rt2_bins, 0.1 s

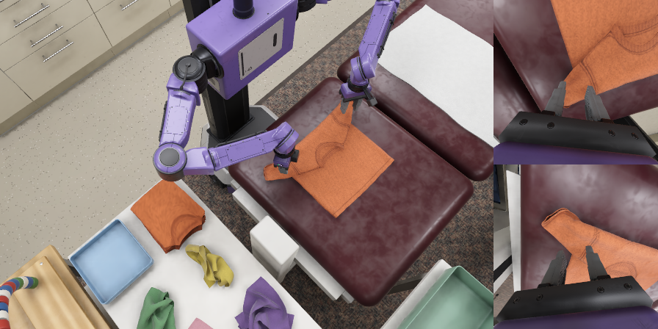R 419 -159 836, 7 7 -100, -49 87 3, 38. L 418 177 836, 7 -7 -100, -48 -88 3, 37. Base. Camera 730 -573 2024, -31 24 -92, 68 73 -4

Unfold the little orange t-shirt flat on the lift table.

0 132 133 127 126 129 142 151 132 122 127 130 129 114 153 128 128 128
